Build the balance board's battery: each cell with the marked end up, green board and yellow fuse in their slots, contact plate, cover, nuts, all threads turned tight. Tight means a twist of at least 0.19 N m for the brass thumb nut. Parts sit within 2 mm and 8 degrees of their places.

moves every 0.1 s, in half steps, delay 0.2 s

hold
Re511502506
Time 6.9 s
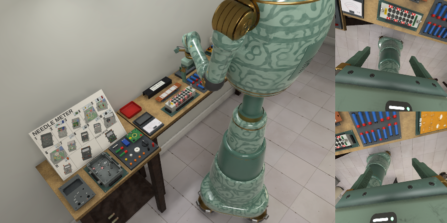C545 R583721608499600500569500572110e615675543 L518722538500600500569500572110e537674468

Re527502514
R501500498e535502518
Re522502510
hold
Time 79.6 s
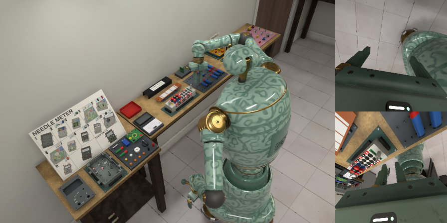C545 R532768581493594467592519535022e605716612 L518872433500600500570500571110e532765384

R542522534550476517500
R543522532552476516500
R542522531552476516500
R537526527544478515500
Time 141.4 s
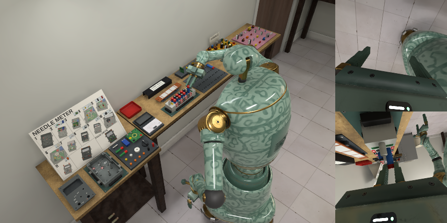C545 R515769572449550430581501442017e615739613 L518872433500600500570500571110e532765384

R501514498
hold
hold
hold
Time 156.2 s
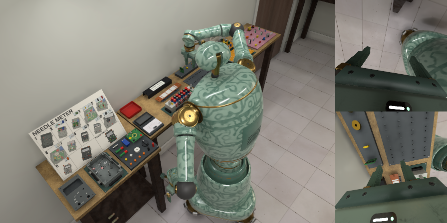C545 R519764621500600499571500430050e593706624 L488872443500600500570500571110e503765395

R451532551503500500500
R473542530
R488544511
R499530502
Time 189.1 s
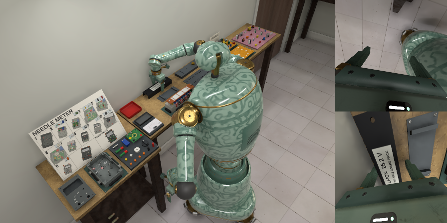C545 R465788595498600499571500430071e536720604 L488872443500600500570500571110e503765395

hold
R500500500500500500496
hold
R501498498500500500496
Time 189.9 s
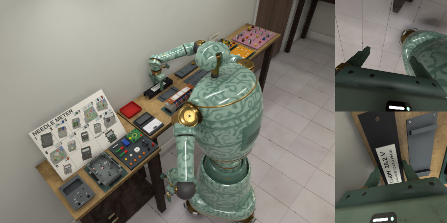C545 R465788595499600499571500430058e536720604 L488872443500600500570500571110e503765395

hold
R501478498500500500496
R500442500
R507410495
R518394484
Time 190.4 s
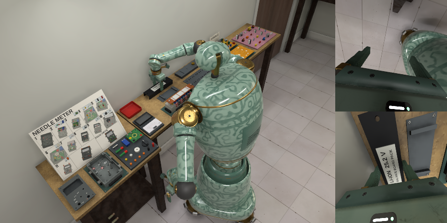C545 R465787595499600499571500430058e537719604 L488872443500600500570500571110e503765395

R538408462
R566440437e544462525
R585468420e552480531
R593488413
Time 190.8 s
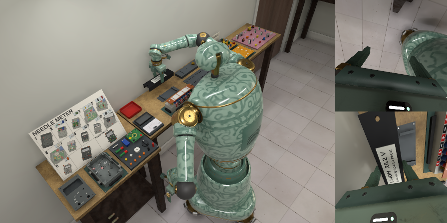C545 R471765589498600499571501430058e544705608 L488872443500600500570500571110e503765395

R595496410
R597500408500500497500
R581514424
R554536449
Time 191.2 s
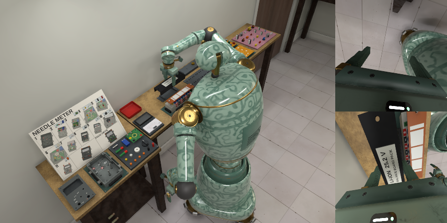C545 R489762574498600500571501430058e551703612 L488872443500600500570500571110e503765395

R528538474
R510520490
hold
hold
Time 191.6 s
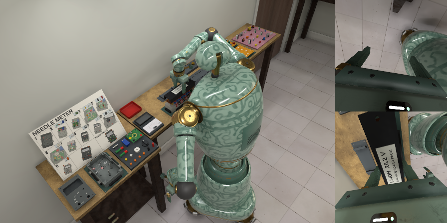C545 R502768563499600500571501430058e553706614 L488872443500600500570500571110e503765395

hold
R500510500
R501520498
R501520498498500499500
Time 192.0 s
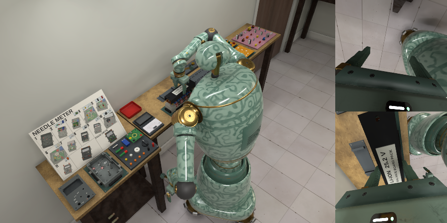C545 R502769562499600500571500430058e552707614 L488872443500600500570500571110e503765395

R501516498
R500516500
R502516501
R500514500
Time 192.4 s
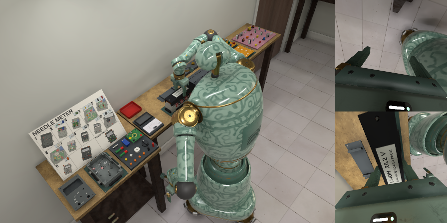C545 R502773562500600499571499430058e552709614 L488872443500600500570500571110e503765395

R501508498
R501504498
R503502500500500500500
hold
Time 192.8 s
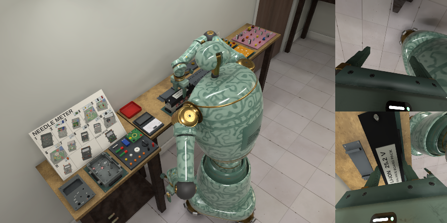C545 R502776562499600499571500430058e552711614 L488872443500600500570500571110e503765395

hold
R500502500500500500510
R500502500500500500508
hold
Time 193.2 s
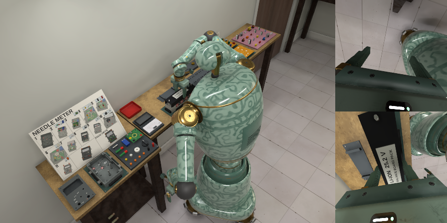C545 R502776562499600499571500430058e552711614 L488872443500600500570500571110e503765395

hold
R501492498
R502466501
R504440508
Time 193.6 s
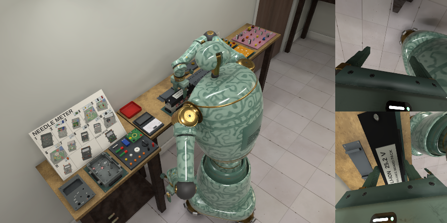C545 R502776562499600499571500430066e552712614 L488872443500600500570500571110e503765395

R516450547500496500500
R528474589498492499500
R536490611498492499500
R537496617501492498500
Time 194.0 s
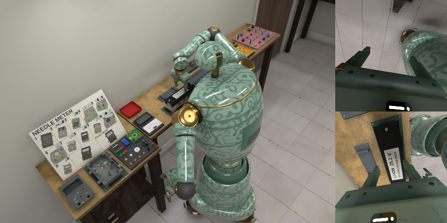C545 R504767569499600499573500431066e557706616 L488872443500600500570500571110e503765395

R537500614501490498500
R538500615501490498500
R538500615501490498500
R535500616503490500500
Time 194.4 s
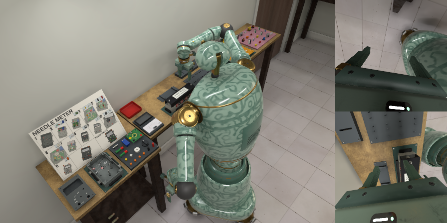C545 R511766595499600499577500437066e576705622 L488872443500600500570500571110e503765395

R535500616503490500500
R537500617501490498500
R537498620501492498500
R537498617503492500500
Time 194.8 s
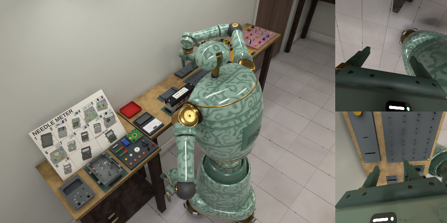C545 R519766620499600499582500443066e590706624 L488872443500600500570500571110e503765395

R537502614503490500500
R533508609501490498500
R523532583
R511556550504496498500
